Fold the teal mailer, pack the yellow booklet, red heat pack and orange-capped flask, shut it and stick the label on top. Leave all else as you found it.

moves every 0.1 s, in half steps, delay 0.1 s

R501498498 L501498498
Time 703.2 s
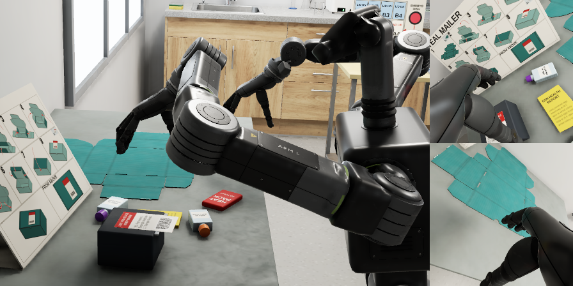C517 R531616695500600500401500511096t515488623i521606624m504606625r487607622l472604602e632563685 L474603591501600500599500489096t515512623i521394624m504394625r487393622l472396602e501571510

Lm500502500
Li498500500m500519499r500511501l500502501
Li496500500m500544485r500542494l502524507
Li495500500m502554462r502563467l506554496
Lm502539457r503548448l507560467
Li498500500m502515471l504536455
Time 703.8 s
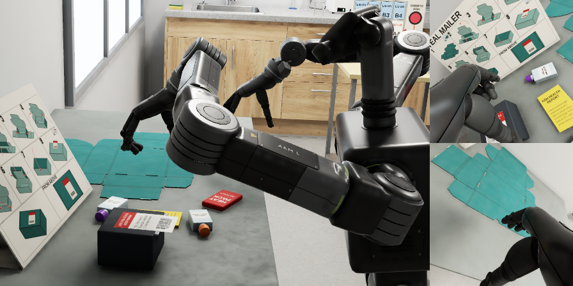C517 R531616695500600500401500511096t515488623i521606624m504606625r487607622l472604602e632563685 L475603591501600500599499489075t515512623i516395624m505449597r489452600l476440604e501571510

Lm501504488l501509467
Lm500501494l500499486
Lm500500496r500500495l501499495
Rm500498500 Ll501499497
Ri498500500m500481499r500489501l500498501 Lr500500498
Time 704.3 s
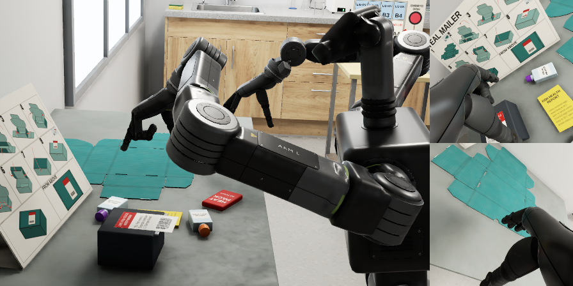C517 R531616695500600500401500511096t515488623i521606624m504606625r487607622l472604602e632563685 L475603591501600500599499489072t515512623i515394624m506457575r490460568l479461561e501571510

Ri496500500m500456485r500458494l502476507 Lr500500499
Ri495500500m502446462r502437467l506446496
Rm502461457r503452448l507440467
Ri498500500m502485471l505464455
Rm501496488l501491467
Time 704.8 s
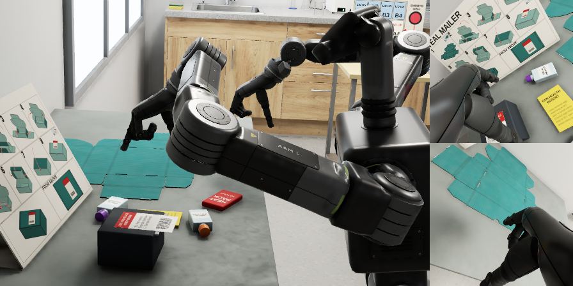C517 R531616695500600500401500512073t515488623i516604624m506547590r489542588l477547595e632563685 L475603591501600500599499488072t515512623i515394624m506456575r490460566l479461560e501571510

Rm500499494l500501486
Rm500500496r500500498l500501496
R500498497r500501496l500501497
R497500493497500500500r500500498
R494502488494498501500r500500498e498524516
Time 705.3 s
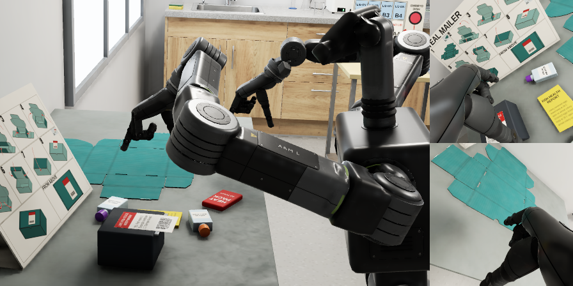C517 R531616695500600500401500512072t515488623i515606624m506544575r490540568l479539561e632563685 L475603591501600500599499489072t515512623i515394624m506456575r490460566l479461560e501571510

R490506483490496503500e496544527
R482508477487494505500e492560536
R475510470483492503500e480568542
R467510460482490502500e466578547
R459506451482488502500e455584549
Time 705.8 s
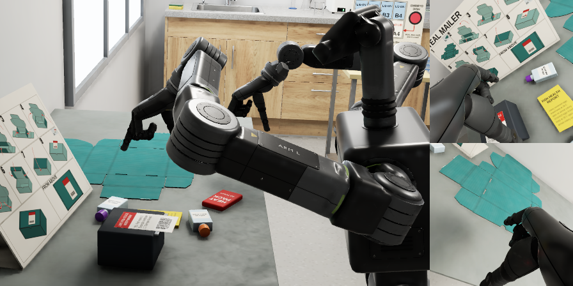C517 R528618691498600491400499508072t515488623i515606624m506544575r490540567l478539560e630573691 L475603591501600500599499488072t515512623i515394624m506456575r490460566l479461560e501571510

R453498442483484503500e441584549
R447488433487480501500e422576548
R446480424492478501500e407566541
R445472422497476500500e394554535
R446462420502476501500e388536526
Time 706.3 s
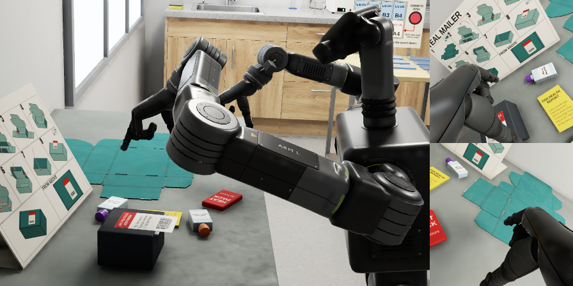C517 R515617674500597478400498492072t515488623i515606624m506544575r490540567l478539560e609595704 L475603591501600500599499488072t515512623i515394624m506456575r490460566l479461560e501571510

R452452419507478500500e384520518
R459446419512480501500
R467444425516482502500 L502498497
R474444433518486503500
R480446442519488504500e421464490
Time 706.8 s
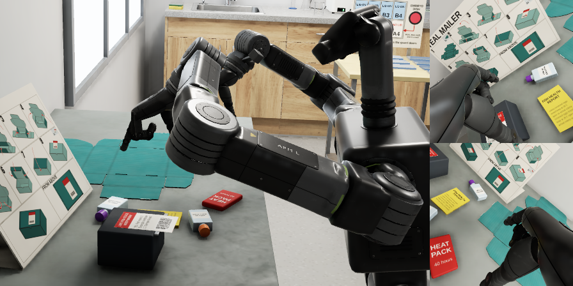C517 R504605656502599486403499475072t515488623i515606624m506544575r490540567l478539560e580598705 L474603591501600500599499489072t515512623i515394624m506456575r490460566l479461560e501571510

R487452449518492503500
R493460461515494503500
R496472470510496503500
R497482483508498503500
R499490492
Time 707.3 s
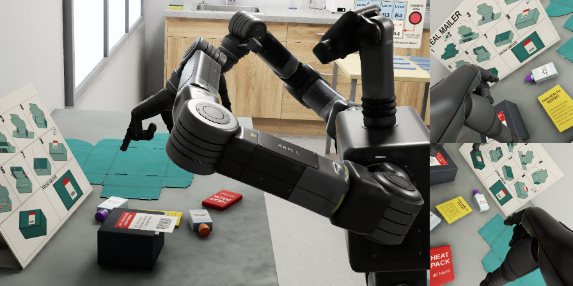C517 R501597647501600498405500469072t515488623i515606624m506544575r490540567l478539560e570591703 L474603591501600500599499488072t515512623i515394624m506456575r490460566l479461560e501571510

hold
hold
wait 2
R503496495
hold
hold
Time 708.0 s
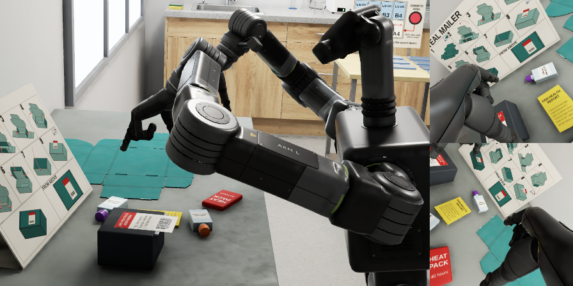C517 R501596647500600500405500469072t515488623i515606624m506544575r490540567l478539560e568590702 L474603591501600500599499488072t515512623i515394624m506456575r490460566l479461560e501571510

hold
R504496498
R505486496e494502498 L504486498e495512507
R507468497502500501500e483498493 L507466497500500503500e494520515
R505450496e480486490 L506448499e498514520
R504438498e480476486 L504438498e503504524
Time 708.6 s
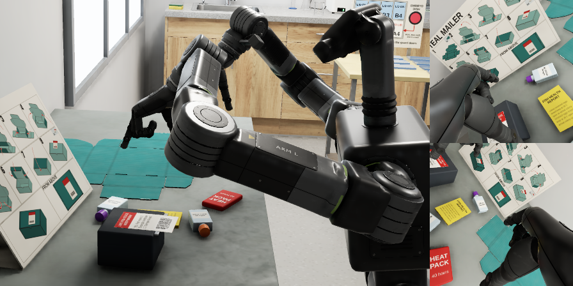C517 R502593646500600500405500469072t515488623i515606624m506544575r490540567l478539560e566590702 L475601591500600500599500488072t515512623i515394624m506456575r490460566l479461560e500573511

R502442497500500500500e483472486 L504444498e505500523
R500448497e485472487 L501450498e505500523
R497460498e487478488 L498462499e505506523
R497476498e491488489 L497478498500500497500e505516523
R497490498501500498500e496498492 L498490499e503522520
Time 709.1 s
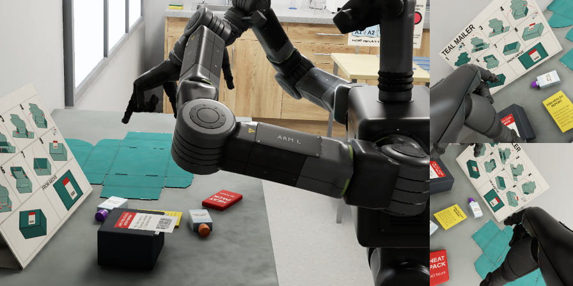C517 R502580646499600500405499469072t515488623i515606624m506544575r490540567l478539560e562584699 L475588591500600500599500489072t515512623i515394624m506456575r490460566l479461560e502573516

Re500502497 Le502518511
hold
hold
hold
hold
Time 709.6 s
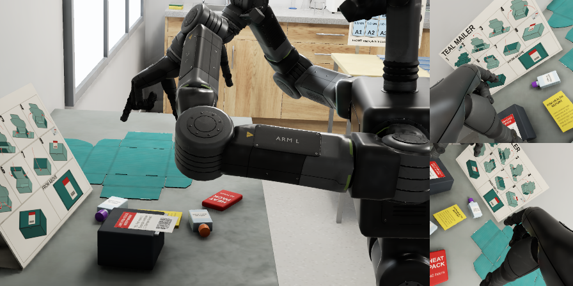C517 R501579646500600500405500469072t515488623i515606624m506544575r490540567l478539560e561583697 L474587591501600500599499489072t515512623i515394624m506456575r490460566l479461560e502576519

B500498501
B500493504
B499487507
B499481510
B498475512
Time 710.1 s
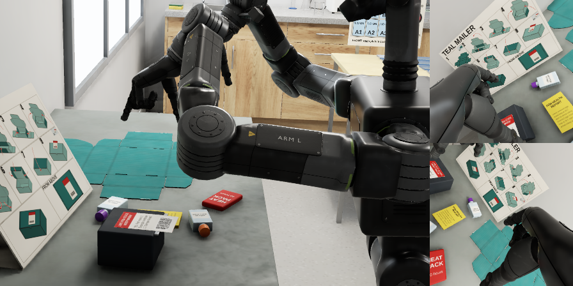C517 R500579649500600500406500467072t515488623i515606624m506544575r490540567l478539560e560583702 L475587593501600500600499490072t515512623i515394624m506456575r490460566l479461560e504576522

B498469515
B498464519
B499460521
B498455523
B498451525
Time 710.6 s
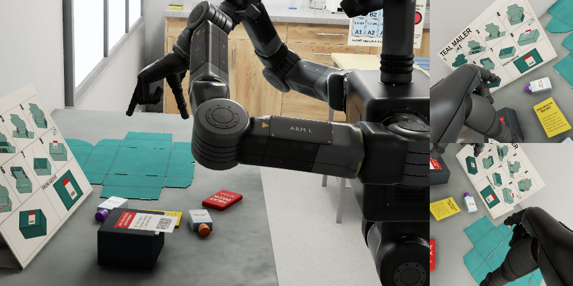C517 R498579660500600500408500462072t515488623i515606624m506544575r490540567l478539560e555583714 L476587603501600500600499496072t515512623i515394624m506456575r490460566l479461560e509576532

L503498500 B498447528
B498443530
B498441530
B498439531
B498438532
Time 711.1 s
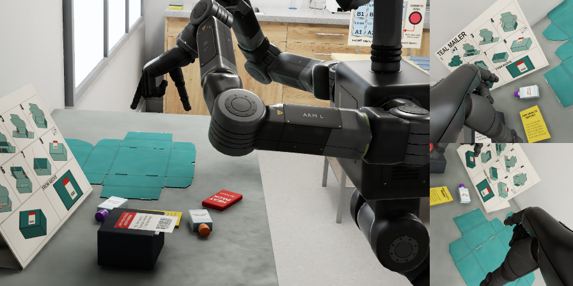C517 R492579681500600500413500451072t515488623i515606624m506544575r490540567l478539560e541583743 L477587621501600500600499508072t515512623i515394624m506456575r490460566l479461560e518576556

B497436533
B497435534
B498436534
B498438532
B498438532
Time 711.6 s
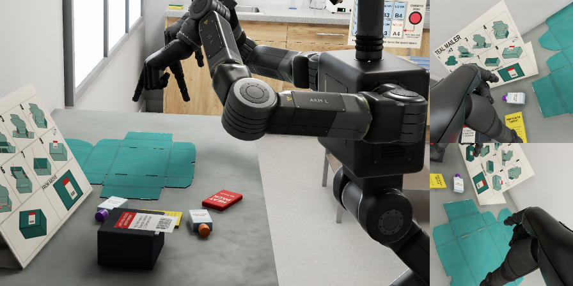C517 R483579701500600500420500441072t515488623i515606624m506544575r490540567l478539560e524583768 L475587640501600500598499520072t515512623i515394624m506456575r490460566l479461560e524576580

B498439531
B498442530
B497445528
B498448527
B498451525
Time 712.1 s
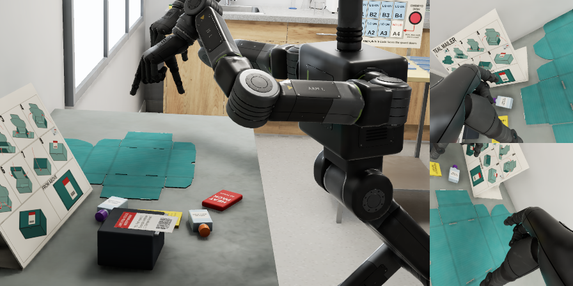C517 R473579717500600500427500432072t515488623i515606624m506544575r490540567l478539560e506583789 L472587656501600500595499531072t515512623i515394624m506456575r490460566l479461560e527576602

B498456523
B498462520
R505496496 B499466518
B499472515
B499477512
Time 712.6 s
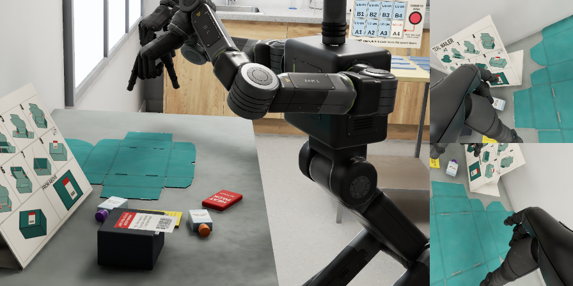C517 R465579728500600500432500427072t515488623i515606624m506544575r490540567l478539560e493583801 L468587666501600500593499538072t515512623i515394624m506456575r490460566l479461560e528576616

B499483508
B499489505
B499495503
hold
hold
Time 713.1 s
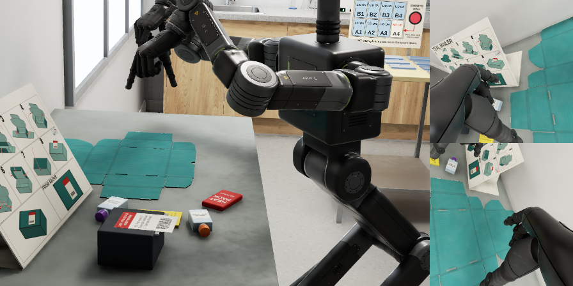C517 R463579730500600500433500426072t515488623i515606624m506544575r490540567l478539560e489583804 L468587669501600500592499540072t515512623i515394624m506456575r490460566l479461560e528576620

hold
hold
R496516499500496500500t500502500i500499500 L510514517499504502500t500498500i500501500e501498498
R490538493500492500500t500507502i500493502 L520532534499508502500t500493502i500507502e504500491
R482568487501486498500t500512501i500488501 L532554552500514503500t500488501i500512501e505494489
